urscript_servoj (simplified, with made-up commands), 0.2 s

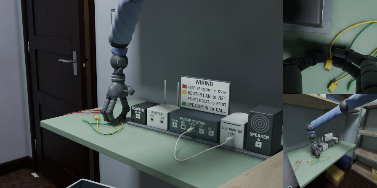R joints 82 8 -117 77 -64 3 -35, 751 46 4, -10 -3 -99, -96 -26 10, 12, tips 0 -18 158, 15 16 160, -15 17 161. Torso joints 914. Base. Camera -67 -1240 474, 58 78 -22, 80 -60 0
servoj([1.4273, 0.1439, -2.0410, 1.3467, -1.1194, 0.0445, -0.6093])
rq_move(235)
set_thumb([0.000, -0.018, 0.158])
set_index([0.015, 0.016, 0.160])
set_middle([-0.015, 0.017, 0.161])
set_torso([0.914])
set_base([0.000, 0.000, 0.0000])

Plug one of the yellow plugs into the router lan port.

servoj([1.4278, 0.1831, -2.0398, 1.4395, -1.0621, -0.0785, -0.5587])
rq_move(236)
set_thumb([0.000, -0.018, 0.159])
set_index([0.015, 0.017, 0.160])
set_middle([-0.015, 0.015, 0.161])
set_base([0.000, 0.000, 0.0001])
